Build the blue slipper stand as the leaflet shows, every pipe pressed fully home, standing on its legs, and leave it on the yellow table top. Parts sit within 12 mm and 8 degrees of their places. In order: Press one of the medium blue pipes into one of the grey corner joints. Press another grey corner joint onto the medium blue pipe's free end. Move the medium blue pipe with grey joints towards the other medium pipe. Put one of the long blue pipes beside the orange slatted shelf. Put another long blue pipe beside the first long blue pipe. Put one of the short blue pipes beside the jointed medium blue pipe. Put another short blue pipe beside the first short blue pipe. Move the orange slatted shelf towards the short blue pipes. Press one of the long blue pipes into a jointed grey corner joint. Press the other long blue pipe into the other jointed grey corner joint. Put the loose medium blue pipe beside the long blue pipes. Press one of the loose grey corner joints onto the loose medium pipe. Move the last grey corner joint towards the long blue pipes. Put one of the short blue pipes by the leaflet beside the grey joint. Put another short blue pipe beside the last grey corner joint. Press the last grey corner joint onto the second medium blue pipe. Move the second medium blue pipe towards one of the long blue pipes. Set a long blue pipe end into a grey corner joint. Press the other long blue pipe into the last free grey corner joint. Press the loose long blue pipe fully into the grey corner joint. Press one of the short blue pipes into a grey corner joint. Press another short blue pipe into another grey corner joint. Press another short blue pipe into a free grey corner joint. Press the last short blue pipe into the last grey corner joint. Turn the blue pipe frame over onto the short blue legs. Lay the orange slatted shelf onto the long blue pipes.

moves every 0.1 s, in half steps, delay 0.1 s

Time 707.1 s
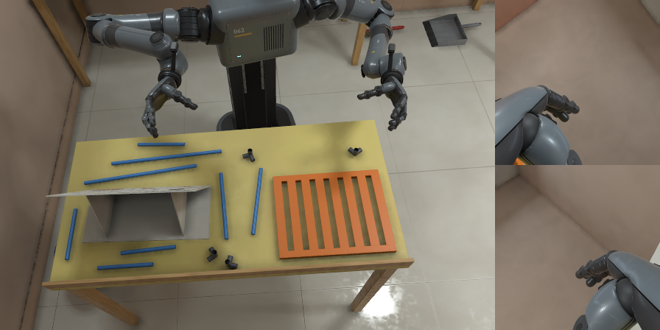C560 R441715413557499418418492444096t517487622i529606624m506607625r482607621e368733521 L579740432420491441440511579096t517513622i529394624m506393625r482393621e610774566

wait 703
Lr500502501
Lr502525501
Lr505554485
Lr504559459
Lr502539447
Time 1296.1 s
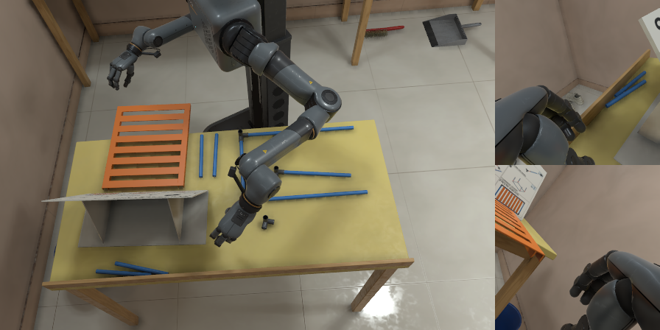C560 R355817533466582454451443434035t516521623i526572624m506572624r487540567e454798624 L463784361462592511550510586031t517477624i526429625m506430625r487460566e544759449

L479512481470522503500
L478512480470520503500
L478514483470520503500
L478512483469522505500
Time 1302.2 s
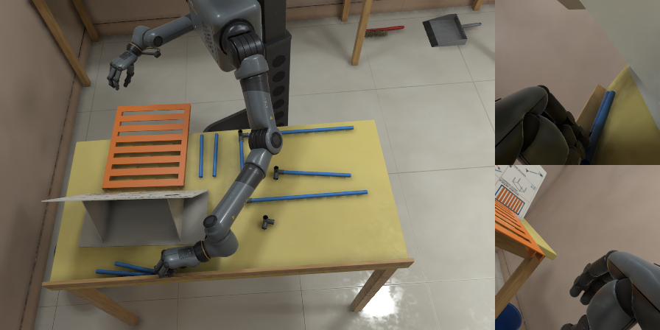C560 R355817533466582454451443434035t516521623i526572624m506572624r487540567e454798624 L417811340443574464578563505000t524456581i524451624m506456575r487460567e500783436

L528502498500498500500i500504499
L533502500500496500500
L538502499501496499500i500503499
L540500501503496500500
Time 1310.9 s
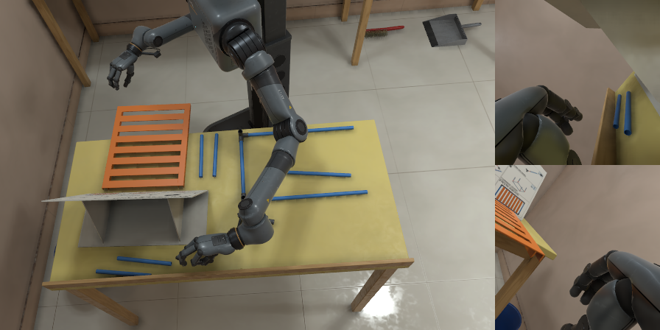C560 R355817533466582454451443434035t516521623i526572624m506572624r487540567e454798624 L443797344444574463578562505086t518505624i528400625m506405625r487460567e520780443

Lt499505499
Lt500503499
Lm500499500
Lt500498501i500501501m500504501
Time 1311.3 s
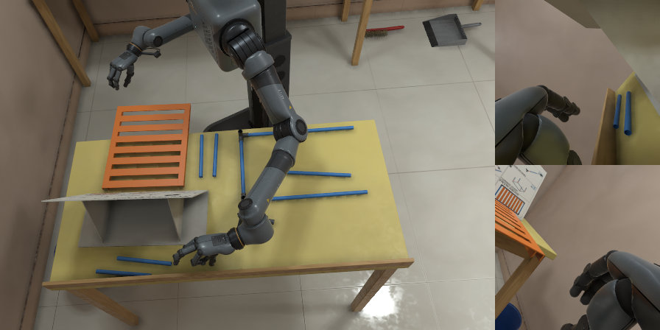C560 R355817533466582454451443434035t516521623i526572624m506572624r487540567e454798624 L443797344444574463578562505096t517513622i529397624m506393624r487460567e520780443

L503496503503498500500t500492502i499507500m500510500
L506492505507496498500t500487502i499511500m500513500
L513486509513490498500t500487501i499511500m500512500e532482507
L519482512521484497500i499511499m500512500
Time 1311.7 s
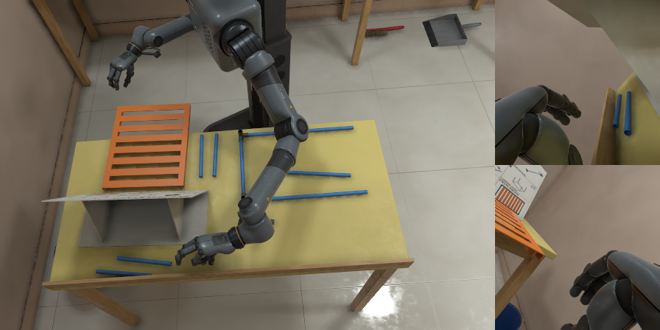C560 R355817533466582454451443434035t516521623i526572624m506572624r487540567e454798624 L444796344445576465578561509082t517504623i528406625m506405624r487460567e524778443

L524476516525480496500i499512500m500512500
L527474518528480496500i499512500m500512500
L528472520530478497500t500513497i499511500m500512500
L528472517530478497500t500501500i500503500m500502500
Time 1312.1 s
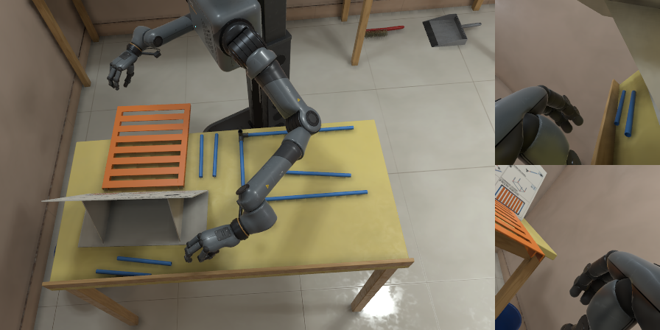C560 R355817533466582454451443434035t516521623i526572624m506572624r487540567e454798624 L450792348452584473577555532061t517497624i527421625m506419624r487460567e534770446

L528472517529478494500t500491500i500504499m500503499r500500498
L528474517531478495500t500492500i500502500m500503500r500501500
L529474518531476495500t500492499r500500501
L529474518531476495500t500491500r500500501
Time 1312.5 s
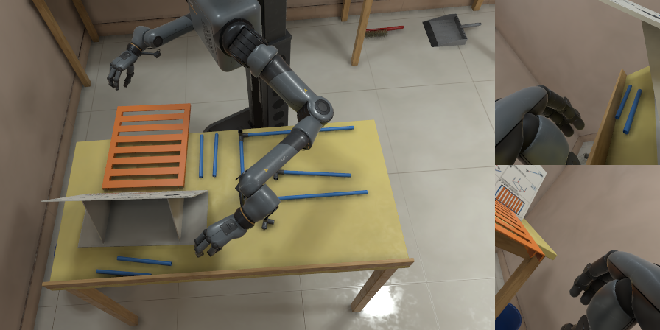C560 R355817533466582454451443434035t516521623i526572624m506572624r487540567e454798624 L457787352459590485571542556052t517494624i526425624m506425624r487460566e542761448

L528474517531478495500t500487500
L528474517531478495500t500496500i500502500m500502500
L527476518531478495500t500492499i500505499m500505499r500500497
L525476520530478497500t500497500i500502500m500501500r500500499
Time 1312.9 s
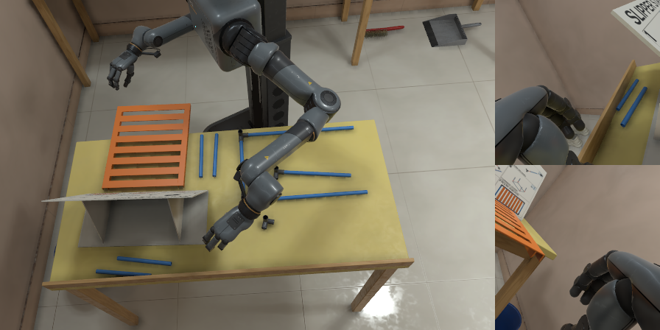C560 R355817533466582454451443434035t516521623i526572624m506572624r487540567e454798624 L463781357464593499561524575041t517484624i526427624m506427624r487460567e545755449

L520478520530478500500t500495500r500500501
L514482520529478504500t500498500i500500501m500500501r500500501
L504486522527478508500t500493499i500503499m500503499r500500499e509490508
L496492526528480511500t500499500i500501500m500501500r500500501e509490508
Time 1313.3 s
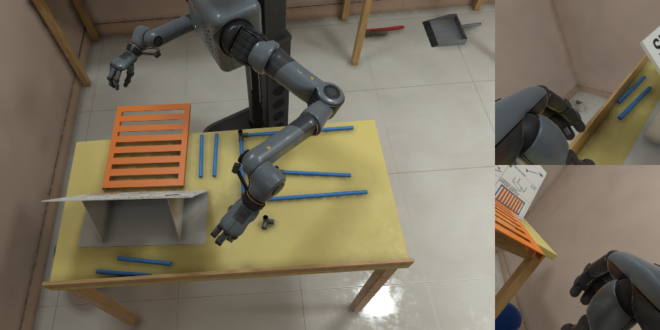C560 R355817533466582454451443434035t516521623i526572624m506572624r487540567e454798624 L467777362461591513547507588034t517479623i526429625m506428625r487460566e547752450

L492492527528478514500i500498500m500499500r500500501e508498509
L493492529526478515500e504522514
L493492529526478515500e498538514
L492492527526478515500e498532514
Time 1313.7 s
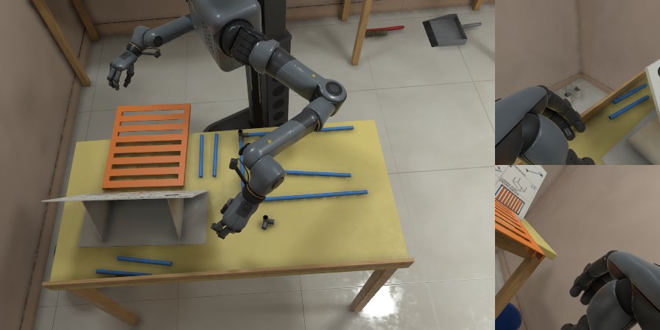C560 R355817533466582454451443434035t516521623i526572624m506572624r487540567e454798624 L465775368449583523532493595034t517478623i526428625m506428624r487460567e548755453

L490492529526478515500e504514514
L490494529526478515500
L492494530526478515500
L492492530526478515500
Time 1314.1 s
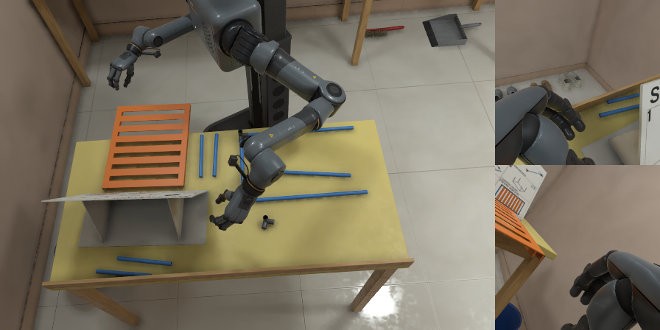C560 R355817533466582454451443434035t516521623i526572624m506572624r487540567e454798624 L462773375435571529517477596034t517478623i526428625m506428624r487460567e549758457

L492492530526478515500
L490494529525480514500
L493494526523482513500
L493496523522484512500
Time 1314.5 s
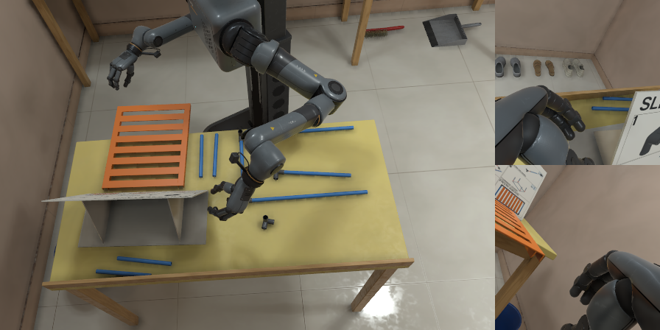C560 R355817533466582454451443434035t516521623i526572624m506572624r487540567e454798624 L460771381423557529505460591034t517478623i526428625m506428624r487460567e551760461

L495496517516488509500
L496498510509492505500
hold
hold
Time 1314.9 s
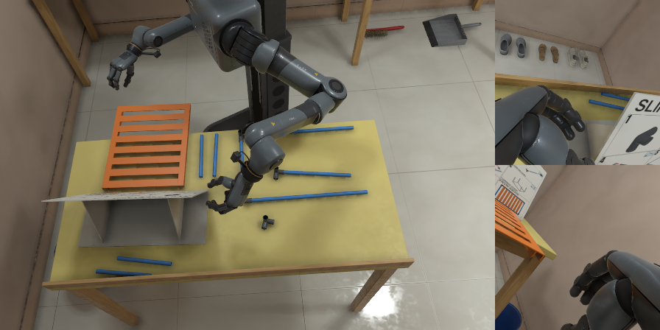C560 R355817533466582454451443434035t516521623i526572624m506572624r487540567e454798624 L459770384418550528500451587034t517478623i526428625m506428624r487460567e551761463

hold
L496502502t500498500m500501500
L490504505t500494499i500503499m500503499r500500498
L482510508t500498500i500501500m500501500r500500499
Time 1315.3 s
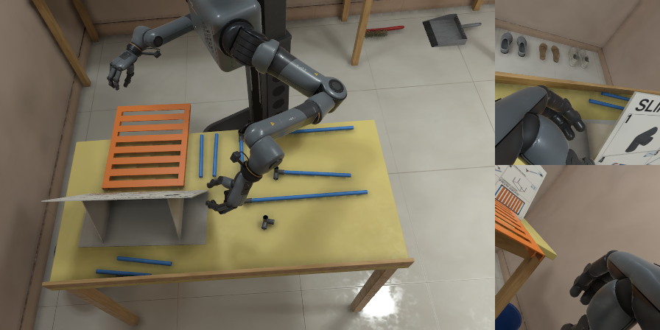C560 R355817533466582454451443434035t516521623i526572624m506572624r487540567e454798624 L458770384418550528500451587031t517477623i526428624m506429624r487460567e551762463

L474516509t500494499i500503500m500503499r500500499
L469518510t500502501i500500501m500499501r500500501
L469520510
L468518512
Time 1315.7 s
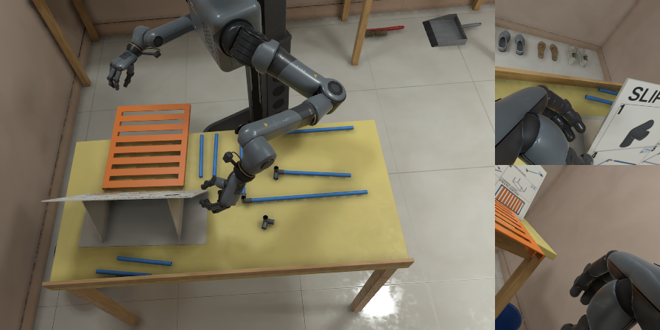C560 R355817533466582454451443434035t516521623i526572624m506572624r487540567e454798624 L452774387418550528500451587029t517475624i526429625m506430625r487460566e550762462

L468518512e497496492
L469518510
L472518510
L479512508
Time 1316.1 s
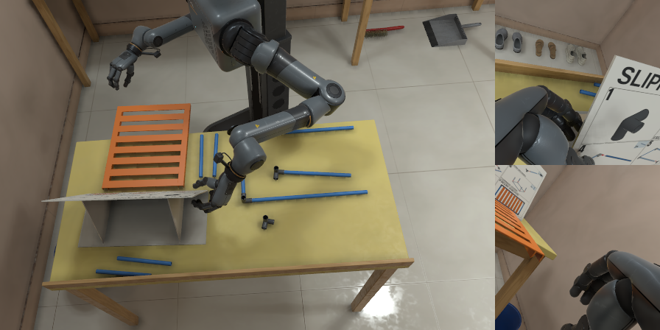C560 R355817533466582454451443434035t516521623i526572624m506572624r487540567e454798624 L445778389418550528500451587031t517477624i526429625m506429625r487460567e549762460

L488508505
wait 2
L500500500
Lt500494500i499506500m500506500
hold
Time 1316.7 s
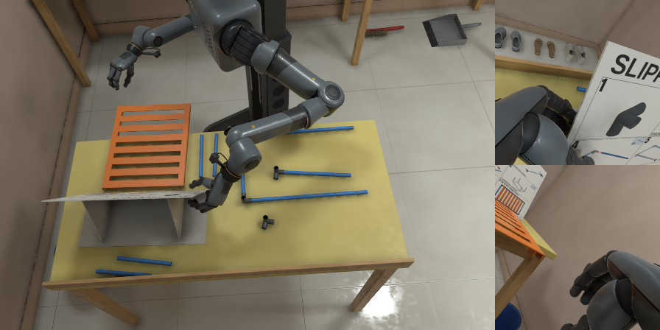C560 R355817533466582454451443434035t516521623i526572624m506572624r487540567e454798624 L444779389418550528500451587031t517476624i526429625m506429625r487460567e549762459

Lt500494500i499507500m500506500
Lt500495500i499507500m500506500
Lt500495500i499507500m500506500
Lt500495500i499507500m500506500
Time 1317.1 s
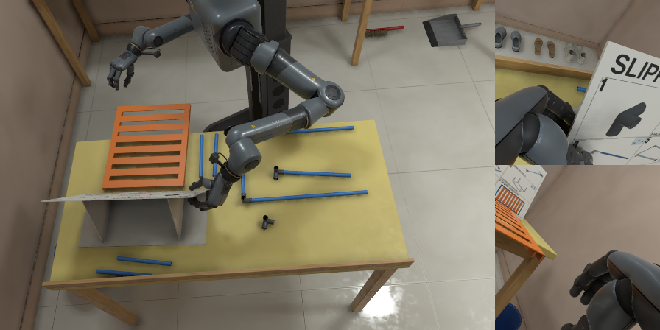C560 R355817533466582454451443434035t516521623i526572624m506572624r487540567e454798624 L444779389418550528500451587015t517469624i525438625m506438625r487460567e549762459

Lt500495500i499507500m500506500
Lt500495500i499507500m500506500
Lt499495499i500505499m500506499
Lt499494500i500503499
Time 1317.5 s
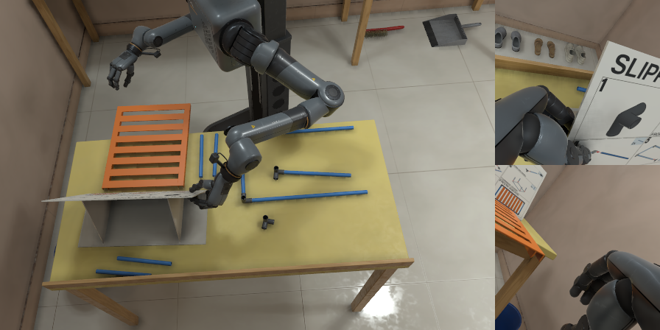C560 R355817533466582454451443434035t516521623i526572624m506572624r487540567e454798624 L444779389418550528500451587002t517463624i524446626m506445625r487460567e549762459

Lt500495498i500505498
Lt502488495i499509497m500505497r500500498
Lt503481491i499513495m500509495r500500497
Lt503479491i499514495m500509495
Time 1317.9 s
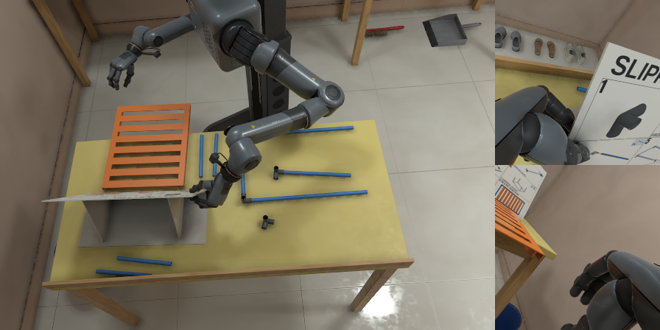C560 R355817533466582454451443434035t516521623i526572624m506572624r487540567e454798624 L444779389418550528500451587000t517462623i524447625m506447624r487460565e549762459

Li499513495r500500497
L499498501r500500497
L494498500
L487498499r500500497
L480500498
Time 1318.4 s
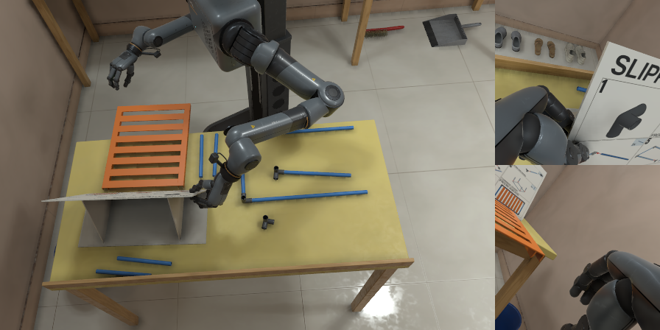C560 R355817533466582454451443434035t516521623i526572624m506572624r487540567e454798624 L443779389418550528500451587000t516462623i524448625m506447624r487460561e548762459

L473500500
L467498500t504479492r500499498
L465498501
L465498501
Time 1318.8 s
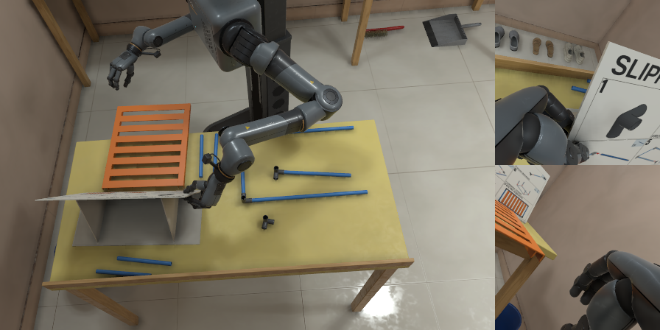C560 R355817533466582454451443434035t516521623i526572624m506572624r487540567e454798624 L437779389418550528500451587000t516462623i524448625m506447624r487459558e546762454

L466500499r500499499
L466500499
L466500499e484490475
L465498501
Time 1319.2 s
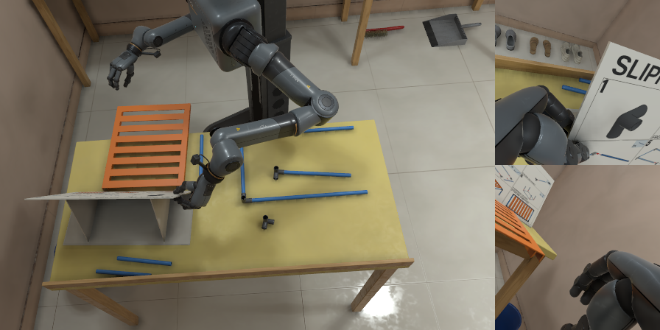C560 R355817533466582454451443434035t516521623i526572624m506572624r487540567e454798624 L429779389418550528500451587000t517462623i524448625m506447624r487458557e542761449

L467498500
L470498500
L477500498
L486500501
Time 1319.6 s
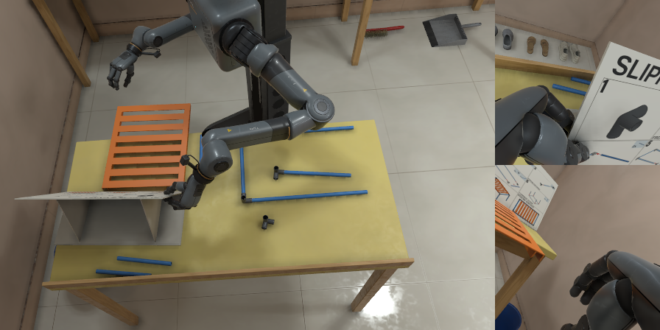C560 R355817533466582454451443434035t516521623i526572624m506572624r487540567e454798624 L423779389418550528500451587000t517462623i524448625m506447624r487458557e539760444

L493498499
L497498500
hold
hold
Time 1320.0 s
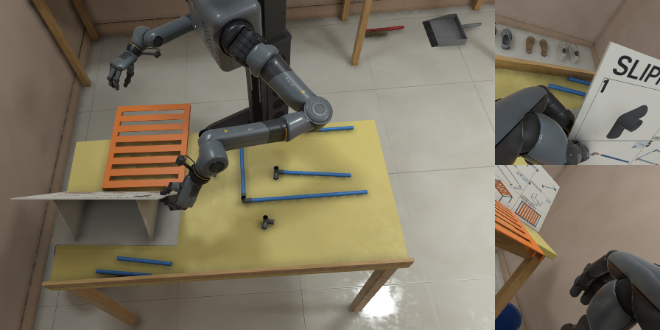C560 R355817533466582454451443434035t516521623i526572624m506572624r487540567e454798624 L421779389418550528500451587000t517462623i524448625m506447624r487458557e538760444

L499500501
L499500501500496500500
L497498503500492500500
L496498502500490500500
L496498502500488500500
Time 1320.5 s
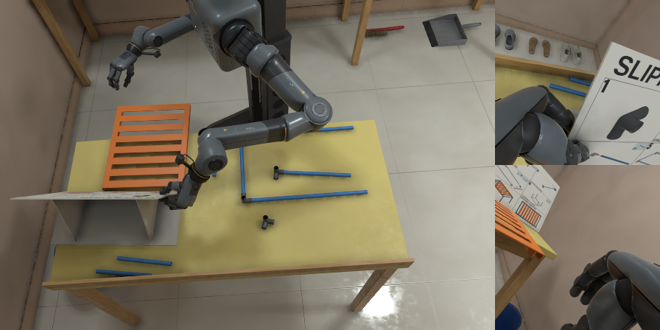C560 R355817533466582454451443434035t516521623i526572624m506572624r487540567e454798624 L421779389417550524496451587000t517462623i524448625m506447624r487458557e538761444

L493500502501488501500
L487500502501490501500
L480500501500492500500e489494485
L473500500
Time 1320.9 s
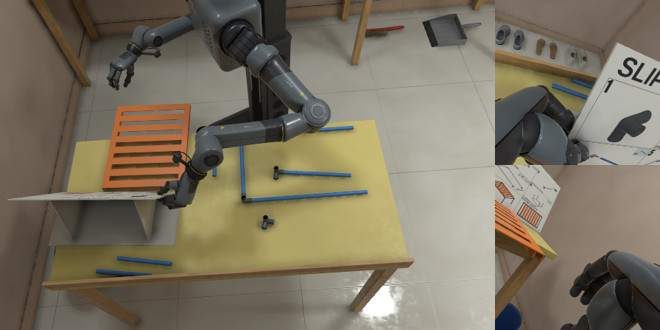C560 R355817533466582454451443434035t516521623i526572624m506572624r487540567e454798624 L418779389415550518490451586000t516461623i524448625m506447624r487458557e536761442

L470498500500496500500
L470498500500496500500
L473500500t505479492r500499499
L480500501500498500500
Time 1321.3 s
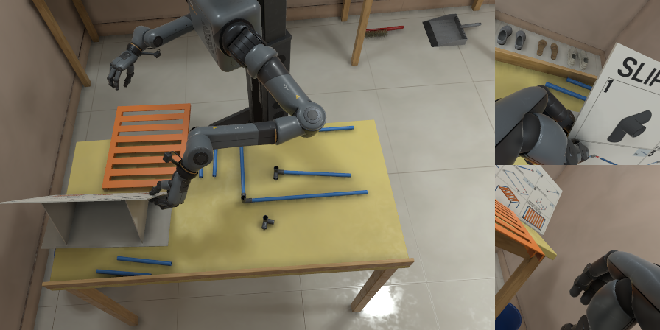C560 R355817533466582454451443434035t516521623i526572624m506572624r487540567e454798624 L412779389415550516488451586000t516461623i524448625m506447624r486458557e532761438

L487498499
hold
hold
hold
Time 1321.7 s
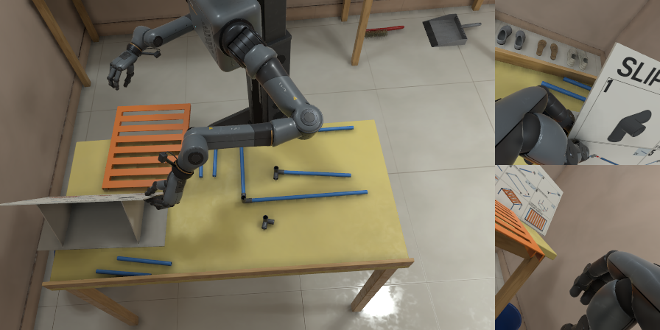C560 R355817533466582454451443434035t516521623i526572624m506572624r487540567e454798624 L410779389415550516487451586000t517461623i524448625m506447624r486457556e531761437

L496500502
L492500500
L484498499
L476500500
L472498499500502500500
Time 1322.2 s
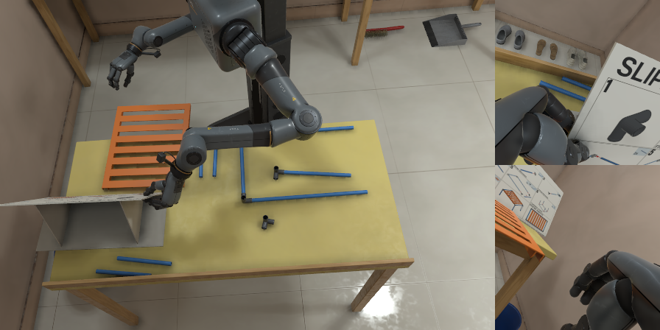C560 R355817533466582454451443434035t516521623i526572624m506572624r487540567e454798624 L407779389415550516487451586000t517461623i524448625m506447624r486457556e528760435

L472498499
L473500500
L473500500e481492486
L473498500500502500500e479490484
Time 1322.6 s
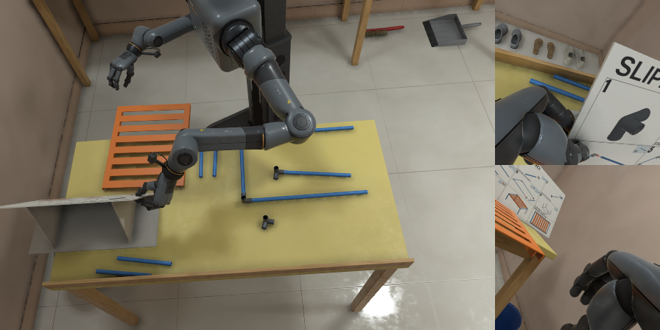C560 R355817533466582454451443434035t516521623i526572624m506572624r487540567e454798624 L401779389415550516488451586000t517461623i524448625m506447624r486457556e523759431

L476498500e482494487
L482500500e487498491
L487500499
hold
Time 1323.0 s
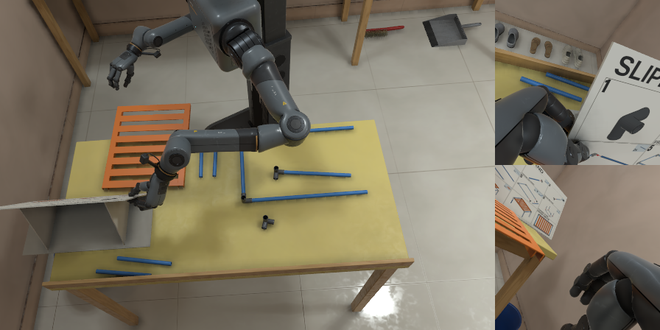C560 R355817533466582454451443434035t516521623i526572624m506572624r487540567e454798624 L397779388415550517489451586000t517461623i524448625m506447624r486457556e520758429

hold
Lt506479491m500508496
hold
Lt504484494i499510496m500506497
Lt501495498i500503499m500502499
Lt500501500i500499500m500499500
Lt500501500i500499500m500499500
Lt500501500i500498500m500498500
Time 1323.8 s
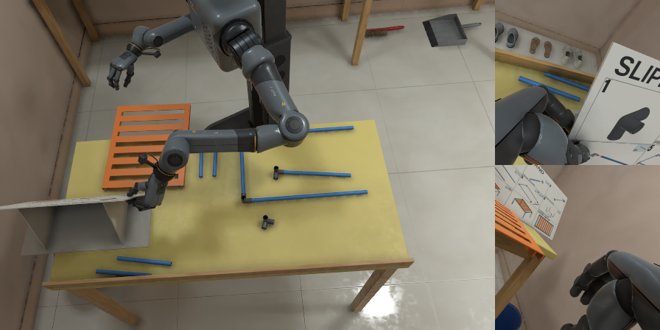C560 R355817533466582454451443434035t516521623i526572624m506572624r487540567e454798624 L396779388415550517489451586001t517463624i524446626m506445625r486457556e520758429

Lt500502500i500498500m500498500
Lt500506500i501490501m500494500r500501502
Lt500511500i501490499m500489500r500501505
Lt500513500i501488499m500487500r500501505
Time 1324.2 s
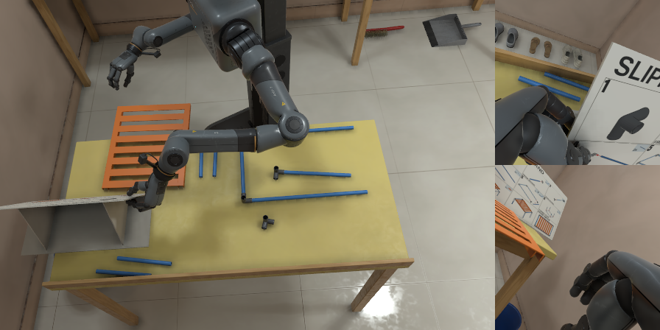C560 R355817533466582454451443434035t516521623i526572624m506572624r487540567e454798624 L396779388415550517489451586013t517469624i525439626m506439624r487458558e520758429

Lt500508500i501491499r500501505
Lm500495500r500501505
Lt500501500r500501504
Lr500501503
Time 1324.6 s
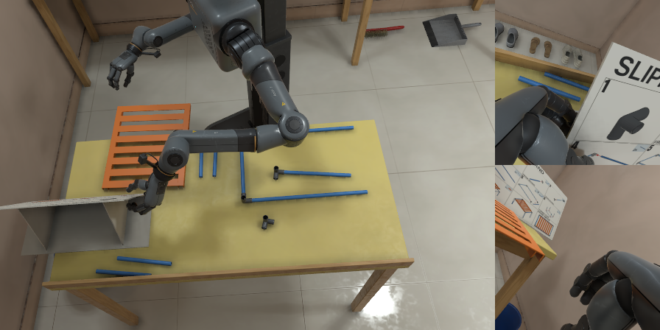C560 R355817533466582454451443434035t516521623i526572624m506572624r487540567e454798624 L396779388415550517489451586031t517477624i526430625m506430625r487459565e520758429

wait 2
L504496498
L510492498
L521486497
L532482494
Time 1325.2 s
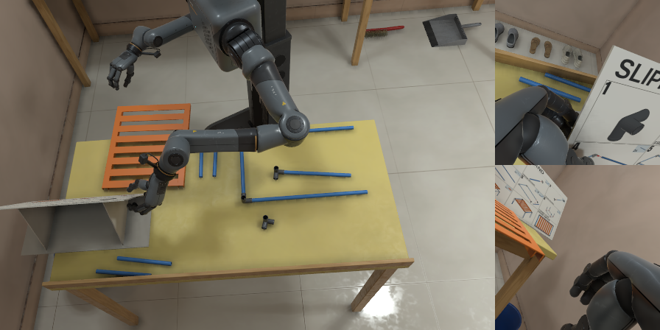C560 R355817533466582454451443434035t516521623i526572624m506572624r487540567e454798624 L398778388415550517489451586031t517477624i526430625m506429625r487460566e522758430

L539478492
L543476490
L542476489499502499500
L537482485496506496500
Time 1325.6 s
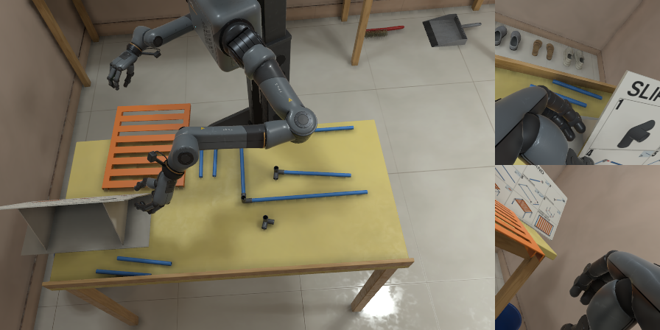C560 R355817533466582454451443434035t516521623i526572624m506572624r487540567e454798624 L406773386415550517489451586031t517477624i526430625m506429625r487460566e528757433

L531490480490510491500
L524498473484514488500e513476501
L518504471481518486500e507472495
L515508468478520483500
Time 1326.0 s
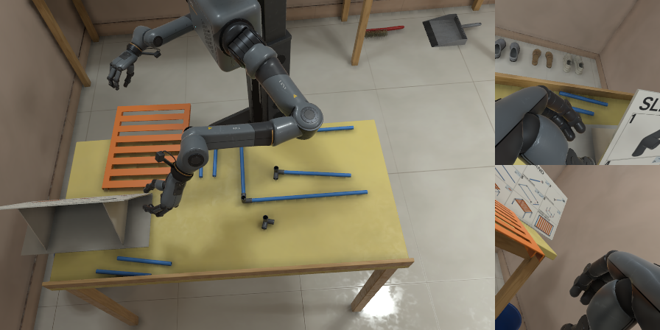C560 R355817533466582454451443434035t516521623i526572624m506572624r487540567e454798624 L413772382420557519493460591031t517477624i526430625m506429625r487460566e530753434

L514508467476522482500
L512510468476522482500
L514510469476520482500
L514512469476520482500
